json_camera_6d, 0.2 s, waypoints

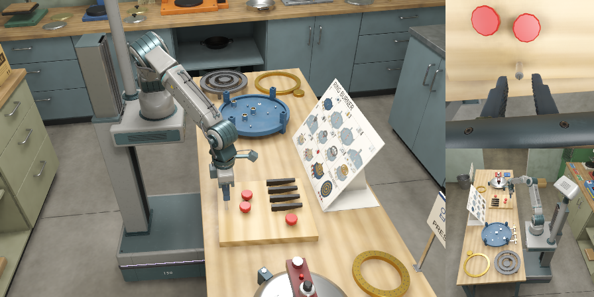R 10 140 1173, 5 80 60, 10 60 -80, 29. Base. Camera 922, -5 -80 -60
{"arm": {"position": [0.010, 0.140, 1.173], "rotation": [0.994, -0.098, 0.046, 0.096, 0.599, -0.795], "gripper": 0.029}, "base": [0.000, 0.000, 0.000]}

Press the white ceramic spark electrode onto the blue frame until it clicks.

{"arm": {"position": [0.011, 0.157, 1.187], "rotation": [0.994, -0.098, 0.046, 0.096, 0.599, -0.795], "gripper": 0.029}, "base": [0.000, 0.000, -0.001]}
